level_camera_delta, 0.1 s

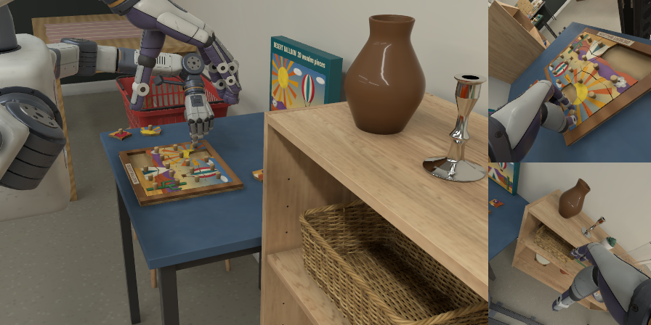R -79 205 652, 0 100 0, 93 0 37, 96, tips 15 -12 123, 21 106 124, 4 106 125, -13 107 122, -28 104 102. L -144 590 1434, 0 100 0, -27 0 96, 3, tips 15 -32 124, 16 -56 126, 6 -45 63, -10 -43 56, -22 -42 51. Camera 624, 0 42 91, 100 0 0

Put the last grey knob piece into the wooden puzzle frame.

R500500500t500500500i500500500r500500500 L500499500500500500503t500503500i499497500m500500500r500501500l501501501
